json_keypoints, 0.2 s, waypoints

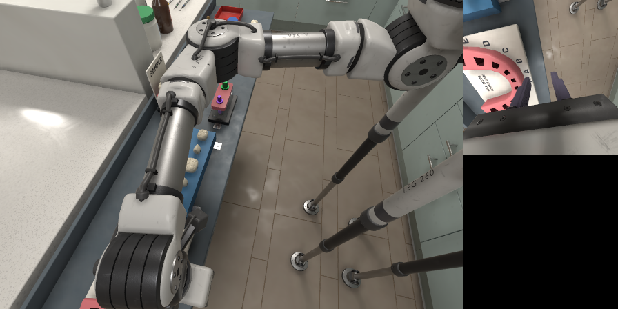R 494 482 934, -1 0 -100, -98 -18 1, 41. Base. Camera 404 471 1403, 21 -50 -84, -93 -37 -1
{"arm": {"points": [494.9, 481.5, 1054.2, 524.2, 487.2, 934.1, 464.1, 476.1, 934.4]}, "base": [0.0, 0.0, 0.000]}

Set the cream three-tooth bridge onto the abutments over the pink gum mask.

{"arm": {"points": [495.3, 477.2, 1092.2, 530.0, 484.1, 972.1, 459.2, 471.0, 972.4]}, "base": [0.0, 0.1, 0.000]}
